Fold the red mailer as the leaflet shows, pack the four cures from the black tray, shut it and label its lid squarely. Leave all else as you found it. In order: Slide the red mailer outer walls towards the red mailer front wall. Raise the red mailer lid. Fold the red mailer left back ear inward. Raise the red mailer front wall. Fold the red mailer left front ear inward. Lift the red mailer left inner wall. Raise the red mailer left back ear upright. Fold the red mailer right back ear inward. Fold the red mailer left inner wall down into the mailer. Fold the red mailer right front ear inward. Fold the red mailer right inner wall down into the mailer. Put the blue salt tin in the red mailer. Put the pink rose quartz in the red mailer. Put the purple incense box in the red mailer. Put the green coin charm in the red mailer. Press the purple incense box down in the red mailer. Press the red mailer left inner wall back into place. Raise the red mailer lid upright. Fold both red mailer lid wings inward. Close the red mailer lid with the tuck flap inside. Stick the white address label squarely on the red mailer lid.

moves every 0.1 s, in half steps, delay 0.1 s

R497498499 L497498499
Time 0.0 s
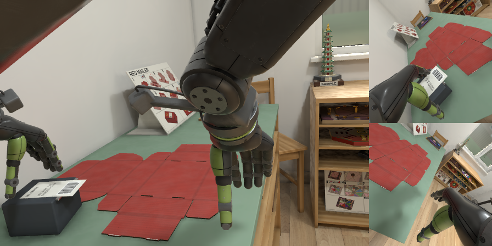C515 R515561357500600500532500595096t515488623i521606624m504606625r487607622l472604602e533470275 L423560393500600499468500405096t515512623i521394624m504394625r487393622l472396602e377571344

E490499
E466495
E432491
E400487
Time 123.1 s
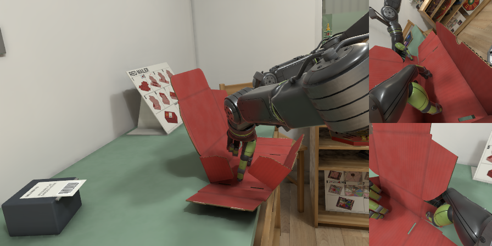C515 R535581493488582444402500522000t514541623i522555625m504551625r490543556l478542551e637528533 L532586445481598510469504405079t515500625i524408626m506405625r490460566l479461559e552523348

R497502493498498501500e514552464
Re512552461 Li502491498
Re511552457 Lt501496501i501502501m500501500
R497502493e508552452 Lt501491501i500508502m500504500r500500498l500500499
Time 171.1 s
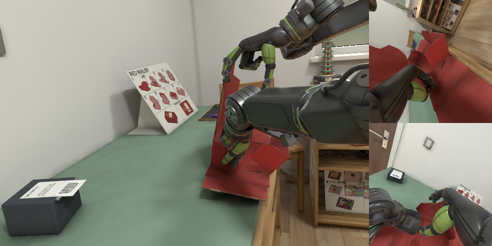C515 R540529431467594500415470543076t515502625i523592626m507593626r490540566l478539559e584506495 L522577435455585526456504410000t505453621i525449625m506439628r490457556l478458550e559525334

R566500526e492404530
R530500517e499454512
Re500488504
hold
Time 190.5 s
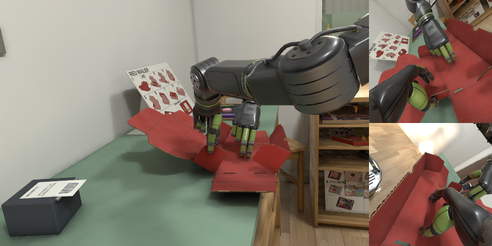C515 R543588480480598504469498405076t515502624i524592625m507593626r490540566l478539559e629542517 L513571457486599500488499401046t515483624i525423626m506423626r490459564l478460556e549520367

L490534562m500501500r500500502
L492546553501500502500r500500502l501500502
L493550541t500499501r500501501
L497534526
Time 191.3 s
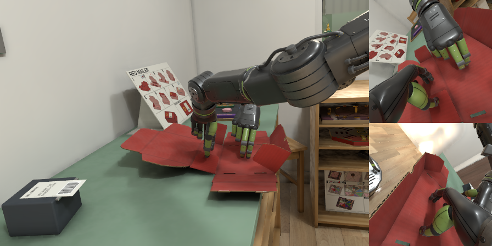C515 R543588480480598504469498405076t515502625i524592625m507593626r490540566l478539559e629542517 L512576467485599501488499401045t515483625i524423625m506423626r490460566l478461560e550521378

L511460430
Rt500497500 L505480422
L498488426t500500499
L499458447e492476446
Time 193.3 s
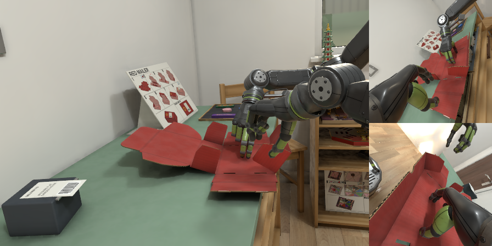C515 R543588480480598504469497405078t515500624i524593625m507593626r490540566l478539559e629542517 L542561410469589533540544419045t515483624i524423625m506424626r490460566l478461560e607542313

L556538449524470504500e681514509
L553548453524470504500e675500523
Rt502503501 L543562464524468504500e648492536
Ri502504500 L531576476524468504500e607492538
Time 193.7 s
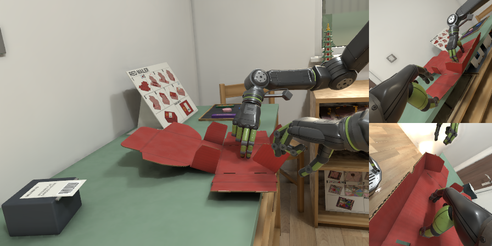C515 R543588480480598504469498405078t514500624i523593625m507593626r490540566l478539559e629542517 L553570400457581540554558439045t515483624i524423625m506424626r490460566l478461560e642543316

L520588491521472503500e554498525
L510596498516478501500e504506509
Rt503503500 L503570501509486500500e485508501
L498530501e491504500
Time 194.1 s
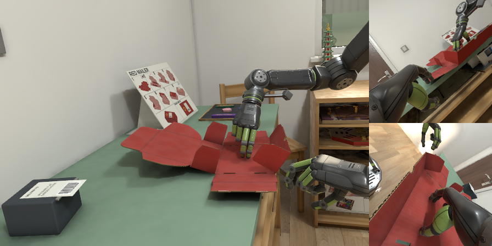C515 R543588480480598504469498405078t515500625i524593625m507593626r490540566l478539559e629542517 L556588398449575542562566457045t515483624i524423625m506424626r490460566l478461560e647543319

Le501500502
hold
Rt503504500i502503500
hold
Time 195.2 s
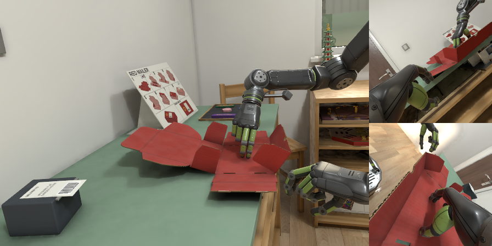C515 R543588481480598504469498405078t515501624i524593625m507593626r490540566l478539559e629542517 L555588398449575542562566457045t515483624i524423625m506424626r490460566l478461560e647543319

L487506500491504500500m500501499
L476510500481506502500t500492500i499504500m500505499r500500499l501500499
Ri501501500 L471512500477506502500t500496500i500505500m500504500r500499500l501500500
L471512500477506502500t501490499i500505499m500504499r500500499l500500499
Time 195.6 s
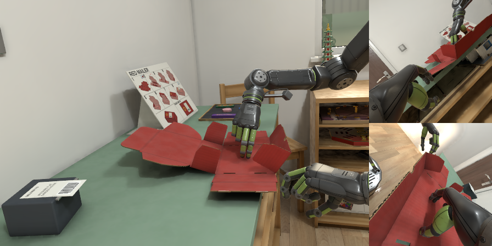C515 R543588480480598504469498405078t515501624i524593625m507593626r490540566l478539559e629542517 L552590398449579535559561448036t515478624i523426625m506427625r490460565l479461559e647546324

Rt503506501 L470508503486504502500t500501500i500501500m501500500r500500501l500500501
Rt503506500 L469504506494502501500
Ri502500500 L468502507m500496502e477516511
Rt503505500 L469500508499502498500m500495502e470514503
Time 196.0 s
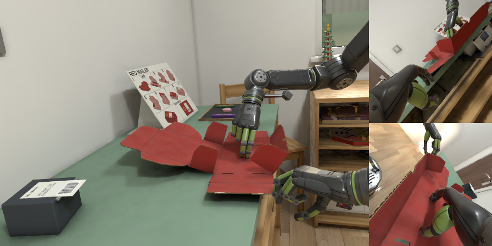C515 R543588480480598505469498405077t515501624i521594625m507593626r490540566l478539559e629542517 L546591398449581530558558442034t515479624i524427625m507431624r490460566l479461560e645550328

R506526499i504499501 L477484507500512496500
Rt502505501 L484468503501522493500m500493502
Ri505497501 L485462501500528491500m500493502
L487466500499532489500m500493502
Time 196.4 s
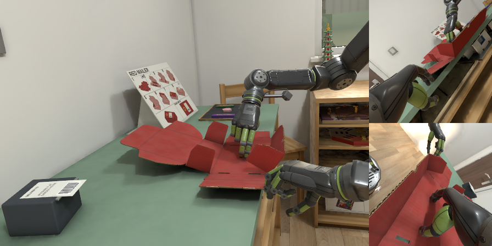C515 R543588480480598506468499405077t516502624i521595625m507593626r490540566l478539559e629542517 L543585399459583538550555433036t515479624i523427625m506430625r490460566l479461560e632547318

Rt501504501 L486468504499534489500m500493501
Ri506496501 L486470507499534489500e352408422
Rt500504501i506495501 L485472505497532488500m499493501e366410446
L484476503495528489500
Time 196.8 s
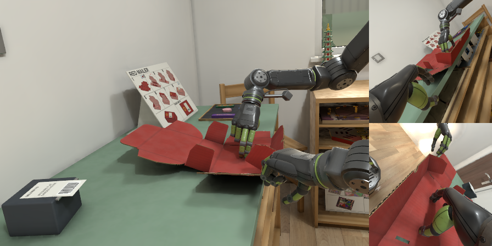C515 R542588480480598506468499405077t516501625i522594625m507593626r490540566l478539559e629542517 L542580400473585544537552423036t515479624i523427625m507428625r490460566l479461560e605530302

Ri507495501 L484468512500530491500
Ri507494501 L485458525505532496500
Rt499505500 L486450535508532498500
L487448546512530501500m499495500
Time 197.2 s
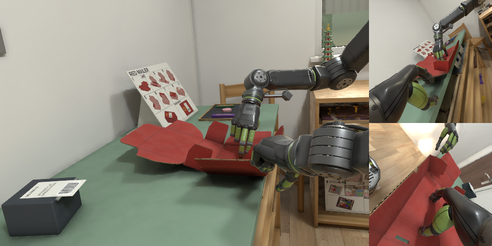C515 R542588480479598505467498405077t516501625i524594625m507593626r490540566l478539559e629542517 L541572405487585551520552417037t515479624i523427625m507427626r490460566l479461560e597530305

Rt498504500i505493501 L485452553513530500500
L487456561515532499500
Ri505492501 L488464568515530499500m499497500
L490472571515530499500
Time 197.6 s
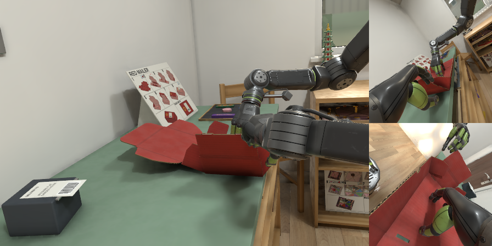C515 R542588480479598505467498405077t516502625i524594625m507593626r490540566l478539559e629542517 L540563417499580561500561420038t515479624i523427625m507426625r490460566l479461560e589538316

Ri504491501 L495480578513526498500m499498501
L499486582508518498500
L497492535493508499500m498498501
Rt499502500i504490501 L486496462477498502500
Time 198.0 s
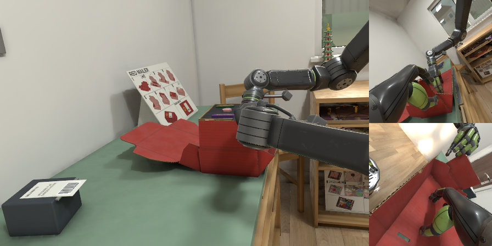C515 R542588480480598505467498405076t515503625i524594625m507593626r490540566l478539559e629542517 L540560430509577563488564424038t515479624i523427625m506425626r490460566l479461560e580542328

Ri504490500 L487496413469494504500m500502500
Ri503489500 L490490401469494504500
Rt499502500 L489492401470498503500m501503499
Rt499502500 L488500406472500502500e509446449
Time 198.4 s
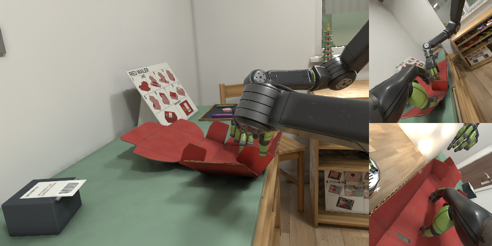C515 R542588479480598505468498405077t514502624i525593625m507593626r490540566l478539559e629542517 L537559409505590544489544411037t515479624i523427625m506427626r490460566l479461560e580528313

L492480451476500505500e496460473
Ri502490501 L494448512479500508500
L485440556480500509500
Ri502490502 L473456577480498509500
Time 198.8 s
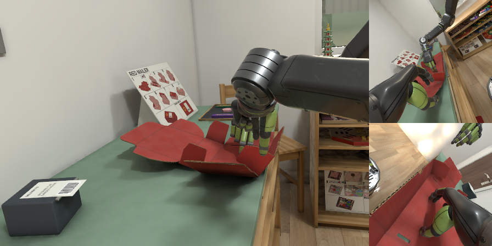C515 R542588479480598504468497405076t514502624i525593625m507593626r490540566l478539559e629542517 L534551409499596527488527405037t515479624i523427625m506428625r490460566l479461560e574522313

Rt501502501 L461478585482498509500
L456492585482500509500
Ri501490501 L454498586483500510500
L452500585483498510500
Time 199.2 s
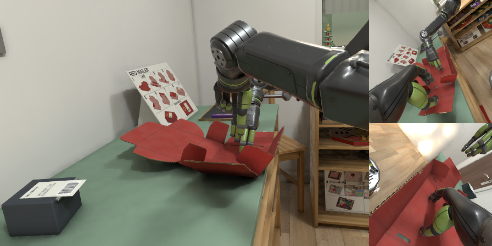C515 R542588479480598504468497405076t514502625i525592626m507593626r490540566l478539559e629542517 L526549424494599516488515402037t515479624i523427625m506428625r490460566l479461560e560524332

L454500584483498510500
L454502584484500512500
L457518578485500511500
Rt502501500 L461540567488498508500
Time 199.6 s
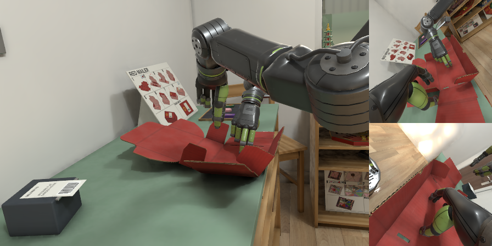C515 R542588479480598504468497405076t514502625i524592626m507593626r490540566l478539559e629542517 L515551441488599504488502401037t515479624i523427625m506428625r490460566l479461560e551522353

L468564544494498505500
L477580522
L489574505
Rt502501500 L494552501
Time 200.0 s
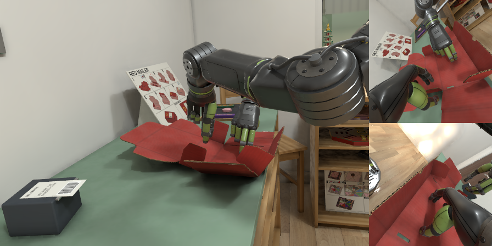C515 R542588479480598504469497405076t514502624i524592626m507593626r490540566l478539559e629542517 L510566448486599500489499401037t515479624i523427625m506428625r490460566l479461560e551525362

Ri501491501 L496536500
L498534501
L500524500
L501510502
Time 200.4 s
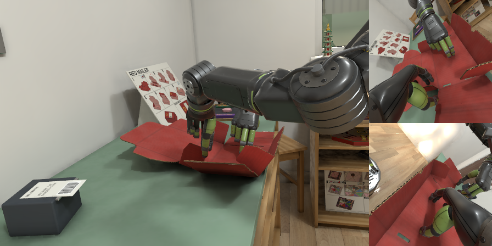C515 R542588480480598504469497405076t514502624i524592626m507593626r490540566l478539559e629542517 L509573448486599501489499401037t515479624i523427625m506428625r490460566l479461560e553527363

hold
Rt503500500
L500498500
Ri500490500
hold
L504496498
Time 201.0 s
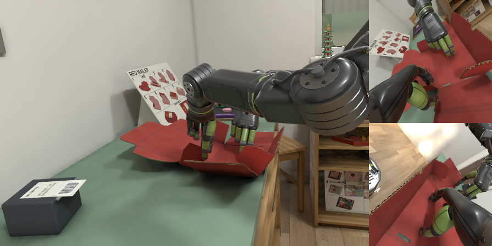C515 R542588479480598504469497405077t514501624i523592625m507593626r490540566l478539559e629542517 L509573448486599501489499401037t515479624i523427625m506428625r490460566l479461560e553528363

hold
Rt504501501
hold
hold
Rt505501500i501491501 L486500518500514500500
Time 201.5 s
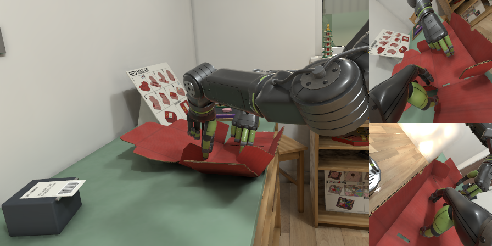C515 R542588479480598504469498405076t514501624i523592625m507593626r490540566l478539559e629542517 L509573447486599501489499401037t515479624i523427625m506428625r490460566l479461560e553528362

L471498532500524500500
Ri502491502 L459496535500526500500
L459498526498522501500
L476496516500512500500
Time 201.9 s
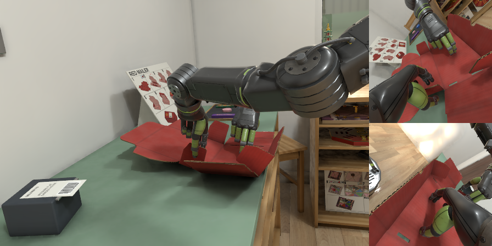C515 R542588480480598504469497405076t515502624i524593626m507593626r490540566l478539559e629542517 L501573454486599503472499404037t515479624i523427625m506428625r490460566l479461560e550521377

Rt505500501 L493496503500504500500
L499498498
hold
Lt500496500i500505500m500504500
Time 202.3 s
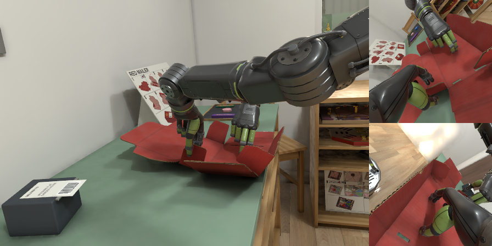C515 R542587479480598504469497405076t515502625i524592626m507593626r490540566l478539559e629542517 L500573454486599503470499405037t515479624i523427625m506428625r490460566l479461560e550520379

Rt505500500i501491500
Lt500496500i500505500m500504500
Lt500497500i500505500m500504500
Lt500497500i500505500m500504500
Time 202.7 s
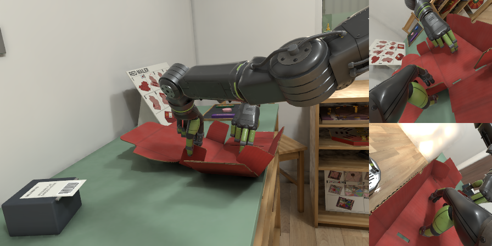C515 R542588479480598504469498405076t515501624i524592625m507593626r490540566l478539559e629542517 L500573454486599503470499405026t515475624i523434625m506433625r490460566l479461560e550520379

Rt505500500i500490501 Lt500497500i500505500m500504500
Lt500496500i500505500m500504500
Lt500496500i500505500m500504500
Lt500496500i500505500m500504500
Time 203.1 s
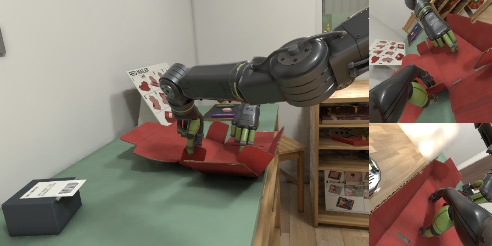C515 R542588479480598504469497405076t515501624i524592625m507593626r490540566l478539559e629542517 L500573454486599503470499405016t515470624i524440626m506438625r490460566l479461560e550520379

Lt500496500i500505500m500504500
Lt499496500i500506500m500504500
Ri501491501 Lt499496500i500506500m500505500
Lt500496500m500505500
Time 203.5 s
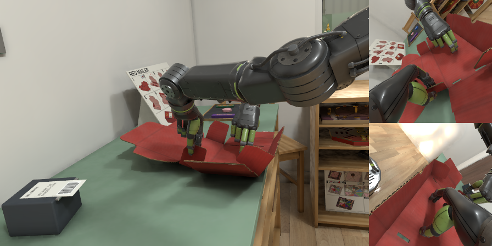C515 R542588479480598504469497405076t515501624i524592625m507593626r490540566l478539559e629542517 L500573454486599503470499405005t515466624i524447626m506444625r490460566l479461560e550520379

Lt500496500m500505500
Lt500495500m500504500
Lt501490497i498507498m500504498r500500499l500500499
Lt503479491i497512495m499508494r500500497l501500497
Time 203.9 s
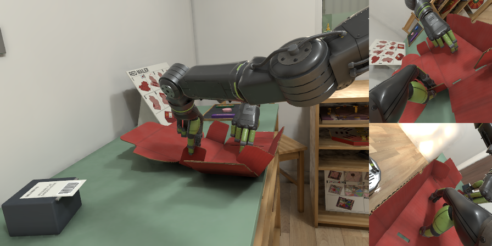C515 R542588479480598504469497405076t515501624i524592625m507593626r490540566l478539559e629542517 L500573454486599503470499405000t515463625i524449626m506447626r490460566l479461560e550520379

Lt504471485i496516492m499513491
Lt504472486r500500497l501500497
Rt506499501 Lt504472486i496517492m500513493r500500497l501500497
Lt506472487r500500497
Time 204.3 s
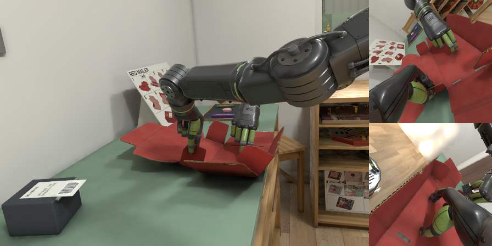C515 R542588479480598504469497405076t515502624i524592625m507593626r490540566l478539559e629542517 L501573454486599503470499405000t513461623i521449625m504448624r490460562l479461556e550520379

Lt505472487r500500497l500500498
Rt506499500 Li494516493r500500497l500500498
hold
Li493515493r500499498l500499498
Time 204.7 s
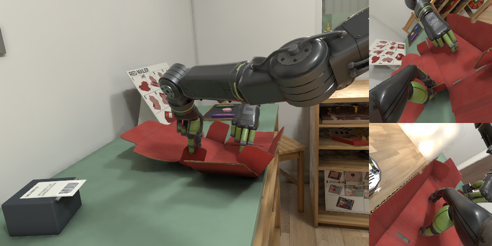C515 R542588479480598504469498405076t515501625i524592625m507593626r490540566l478539559e629542517 L500573454486599503470499405000t516462624i526451625m508449624r490460559l479461553e550520379

hold
Rt506499499 L504498498501500502500
L523496493502500510500t503471486m497512494r500499499l500499499
L544494486505500515500
Ri500491500 L558500481507502519500
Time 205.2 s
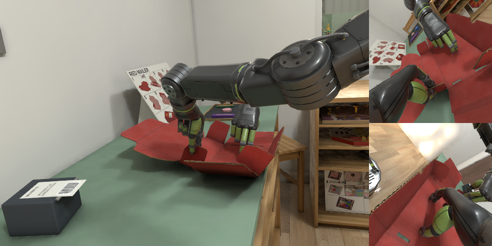C515 R542588479480598504470497405077t515501624i524592625m507593626r490540566l478539559e629542517 L503572454481598505470499405000t515462624i525450626m508449624r490459557l479459552e551524371

L562510482508502521500i494516493r499499499l500499499
L560522482506500522500
Rt506500501 L554534483505500520500
L541540487508502521500
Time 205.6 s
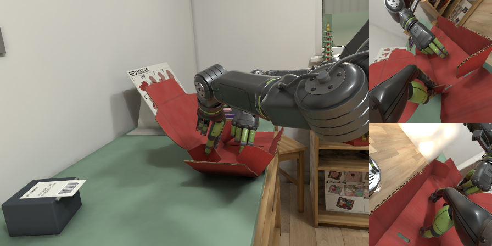C515 R542588479480598504470498405077t515501624i524592625m507593626r490540566l478539559e629542517 L514574450465593510470499404000t514463624i525452625m507450623r490458556l478458551e557532356

Ri501491501 L528542493509502524500t506470485i494514493m498509495r500499499
L514532498506500517500
L504520498501500506500
Ri501491502 L496512502m498507497
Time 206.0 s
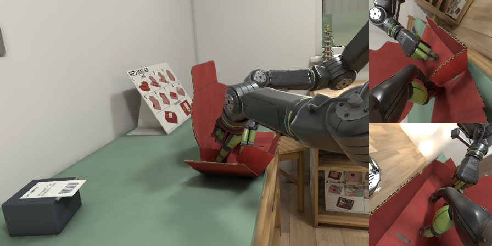C515 R542588479479598504469498405077t515501624i523592625m507593626r490540566l478539559e629542517 L519579448451586515470500404000t513463624i524452625m507451622r490457556l478458550e562536350

hold
hold
R508498507 Lt508468486
R510472506505502496500i502491501
